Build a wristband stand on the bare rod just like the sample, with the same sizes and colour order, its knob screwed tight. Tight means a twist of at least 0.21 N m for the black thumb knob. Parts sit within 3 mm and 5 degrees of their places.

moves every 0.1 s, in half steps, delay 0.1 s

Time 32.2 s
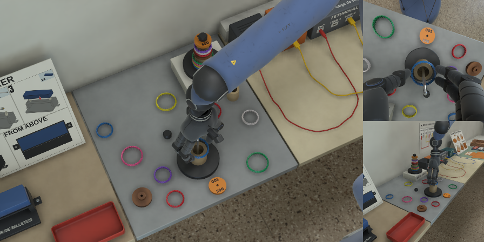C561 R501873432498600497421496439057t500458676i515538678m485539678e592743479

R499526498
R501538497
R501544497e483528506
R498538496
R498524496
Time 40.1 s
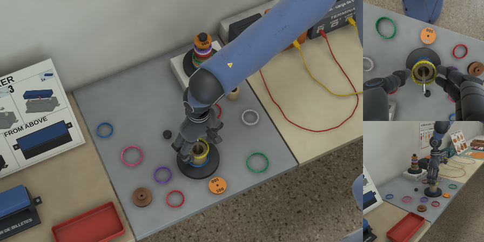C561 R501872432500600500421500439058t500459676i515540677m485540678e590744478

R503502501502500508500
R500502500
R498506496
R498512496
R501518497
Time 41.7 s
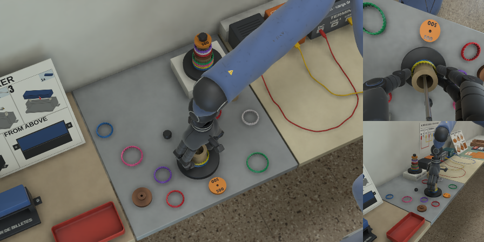C561 R501884432496600501421497439059t500459676i515540677m485540678e589752482

Rt500499500i500502500m500501500
R498494496t500497500i500503500m500503500
R498482496t500496500i500505500m500504500
R501466497t500492500i500508500m500508500
R499440498499500498500t500490500i500510500m500510500
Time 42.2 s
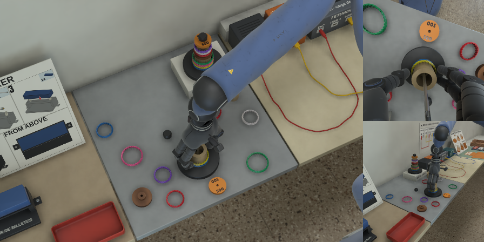C561 R501882432496600501421497439066t500455676i515543677m485544678e589752482

R490422498e512456483
R466438499e486464476
R437472499501500497500i500502501
R412504502500500496500
R402522503
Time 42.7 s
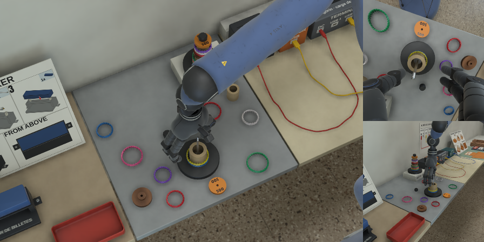C561 R492870432497600500421498439084t500446676i515552678m485553678e587743477

R398528504e413530466
R400528504500500500500e416530463
R397528503e415534461
R400528504503500501500
R407532505503500501500
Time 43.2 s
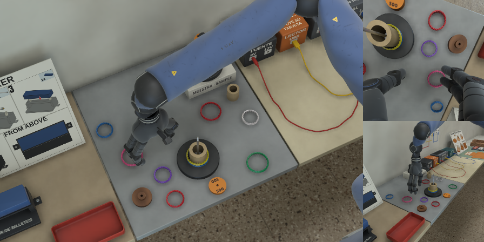C561 R465877434500600499421499439084t500446676i515552678m485553678e565751467

R421532502
R449528500501500502500
R477524498
R495512498
hold
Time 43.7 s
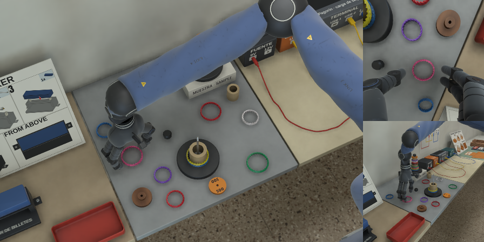C561 R450885435500600499421500439084t500446676i515552678m485553678e550759459

R499498498
hold
R499502498t500504500i500496500m500496500
R502512499t500512500i500488500m500488500
R503522501t500512500
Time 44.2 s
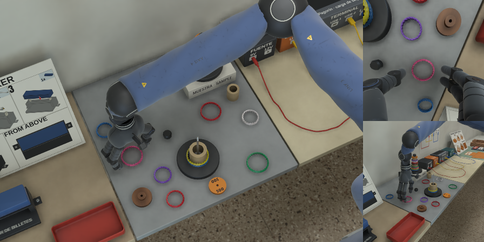C561 R450886435500600500421500439080t500448676i515551678m485551678e550759460

R502528499t500512500i500488500m500488500e495518503
R499524498i500494500
R501514497t500503499i500497499m500497499
hold
Rt500502500
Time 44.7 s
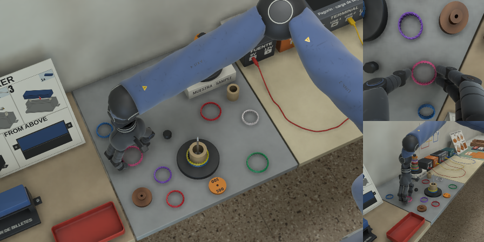C561 R450891435500600500421500439057t500460676i515539678m485540678e549762460

Ri500498500m500498500
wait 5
R498502496
R498488496
R501470497
R501436497t500503500m500498500
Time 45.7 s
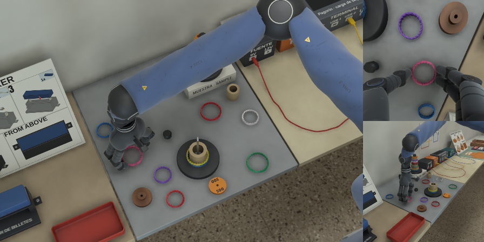C561 R450890435500600500421500439056t500460677i515539678m485539678e549762460

R501406497i500498500e515450489
R506394495m500497500e519438484
R513392496e524438486
R529396495t500503499e535440494
R544404495e545444501
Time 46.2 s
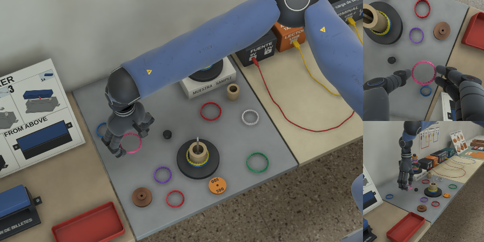C561 R452865435499600500421499439056t500460677i515538678m485539678e555748458

R564414494e559448512
R580430491e568456521
R593448491e576464530
R601468489e578476534
R607484491
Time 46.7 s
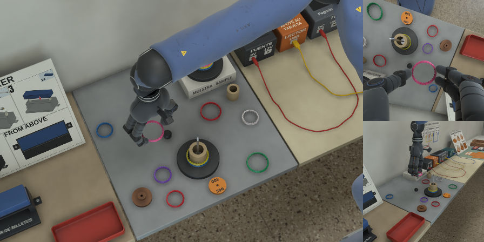C561 R472847434499600500421499439056t500460676i515539678m485539678e573734462

R606494489
R603506488
R593522491e560508533
R561554493e527526529
R531584494e493546528
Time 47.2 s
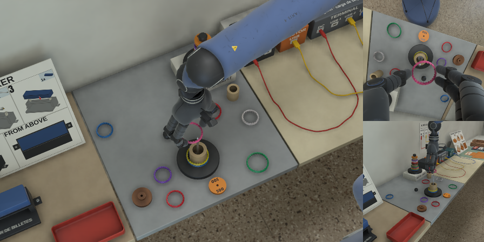C561 R498849432499600500421499439056t500460676i515539678m485539678e595732473

R509598496500500496500
R499586498
R501562497
R503536496
R503514496
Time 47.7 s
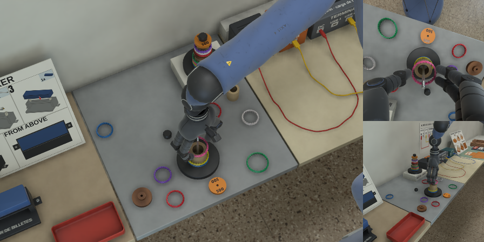C561 R500870432501600500421501439056t500460676i515539678m485539678e590744478

hold
hold
hold
hold
R502500499501500506500
R502500499502500513500
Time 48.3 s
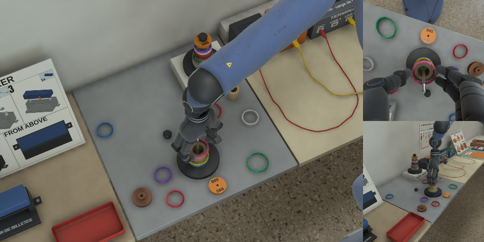C561 R500871432500600500421500439056t500460676i515539678m485539678e590745479

R502500499
R502502499502500504500
R498508496
R498514496e496508502
R499524498e495514504
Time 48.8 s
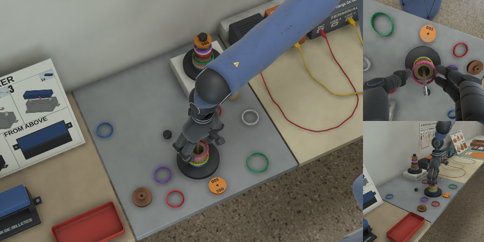C561 R501873432495600501421497439055t500461676i515538678m485538678e593747481

R501532497t500502500i500497500m500498500e493522508
R501534497t500502500m500498500
R499530498t500502500
R499516498t500503500i500498500m500498500
hold
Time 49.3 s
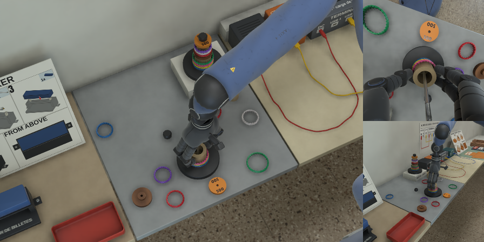C561 R500881432495600501421496439050t500463676i515535677m485535678e590751482

hold
hold
Rt500501500i500500501m500500499
R500506496t500494500i500507500m500507500
Rt500486500i500515500m500515500
